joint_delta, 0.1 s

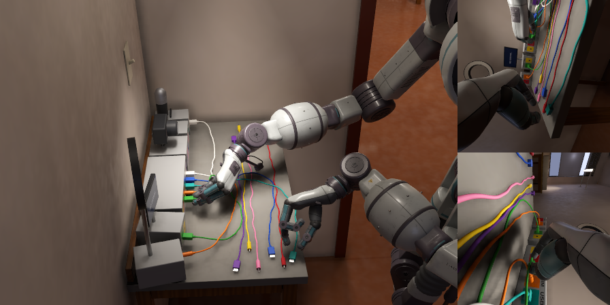R joints 31 21 -42 85 75 -29 -111, 719 61 42, 81 27 -53, -24 96 14, 3, tips 22 42 153, 24 75 154, 8 54 90. L joints -3 24 -39 126 -51 -89 22, 409 213 56, 14 73 -67, -99 7 -13, 7, tips 21 -39 153, 24 -77 154, 9 -54 93. Torso joints 563. Base. Camera 327 1274 1084, 19 -80 -57, -98 -21 -4

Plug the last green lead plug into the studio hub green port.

R501502499501506497495506t499495501i500503501m500500502 L513480472435422485501494t501494499i501506499m500500498 B500500500
